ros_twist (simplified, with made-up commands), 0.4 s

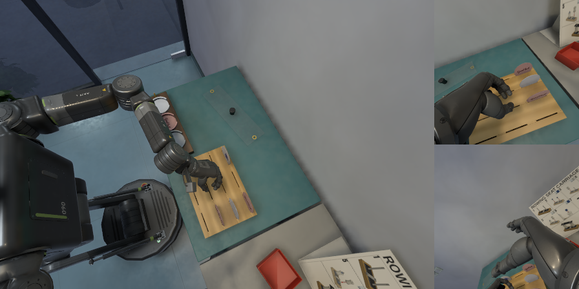R 462 -371 427, 41 90 -13, 91 -41 0, 96, tips 15 -12 123, 21 106 124, 4 106 125, -13 107 122, -28 104 102. L 491 -120 131, -14 -39 -91, -98 -5 17, 14, tips 15 -32 124, 24 -62 125, 7 -62 125, -10 -40 66, -21 -39 59. Base. Camera 472 -249 840, 13 36 -92, 93 -37 -1

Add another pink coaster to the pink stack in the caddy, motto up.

right_twist: {linear: {x: 0.000, y: -0.001, z: 0.000}, angular: {x: 0.00, y: 0.00, z: 0.00}}
right_gripper: {position: 0.096}
right_thumb: {thumb_x: 0.000, thumb_y: 0.000, thumb_z: 0.000}
right_index: {index_x: 0.000, index_y: 0.000, index_z: 0.000}
right_middle: {middle_x: 0.000, middle_y: 0.000, middle_z: 0.000}
right_ring: {ring_x: 0.000, ring_y: 0.000, ring_z: 0.000}
right_little: {little_x: 0.000, little_y: 0.000, little_z: 0.000}
left_twist: {linear: {x: 0.003, y: -0.176, z: -0.034}, angular: {x: -0.08, y: -0.21, z: -0.07}}
left_gripper: {position: 0.015}
left_thumb: {thumb_x: 0.000, thumb_y: 0.000, thumb_z: 0.000}
left_index: {index_x: 0.000, index_y: 0.000, index_z: 0.000}
left_middle: {middle_x: 0.000, middle_y: 0.000, middle_z: 0.000}
left_ring: {ring_x: 0.000, ring_y: 0.000, ring_z: 0.000}
left_little: {little_x: 0.000, little_y: 0.000, little_z: 0.000}
cmd_vel: {linear: {x: 0.000, y: 0.000}, angular: {z: 0.000}}
